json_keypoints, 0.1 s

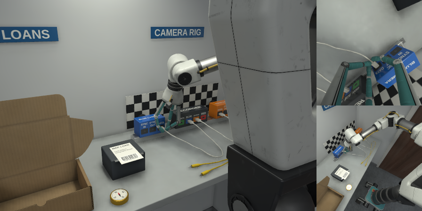R 627 -151 56, 26 2 -97, 90 35 25, 6, tips 0 2 197, 18 4 198, -7 3 200. Base. Camera -178 280 481, 85 -41 -33, -43 -90 1
{"arm": {"points": [596.1, -153.0, 171.8, 615.6, -155.2, 52.7, 638.7, -146.3, 59.1], "thumb": [0.0, 1.7, 196.6], "index": [18.0, 3.7, 198.3], "middle": [-7.0, 2.5, 199.7]}, "base": [0.0, 0.0, 0.000]}

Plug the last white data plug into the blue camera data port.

{"arm": {"points": [597.7, -152.1, 173.2, 615.4, -154.9, 53.6, 642.8, -144.3, 61.2], "thumb": [0.0, 12.6, 191.9], "index": [10.3, -7.8, 194.2], "middle": [-1.6, -5.4, 196.2]}, "base": [-0.2, 0.0, 0.000]}
